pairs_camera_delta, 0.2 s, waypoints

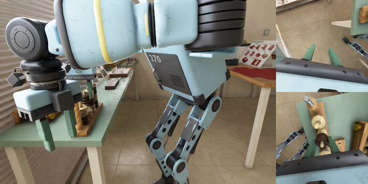R -222 16 640, 4 94 33, -100 4 0, 40. L -172 103 345, 5 95 31, 49 -29 82, 46. Base. Camera 1109, -5 -95 -32

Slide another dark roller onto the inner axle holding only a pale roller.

R: position x=+1 y=+25 z=+8 rotation rx=-0.1 ry=+0.0 rz=+0.0 grip=-11 | L: position x=+0 y=-1 z=+0 | base forward=+0 left=+0 turn_left=+0.0
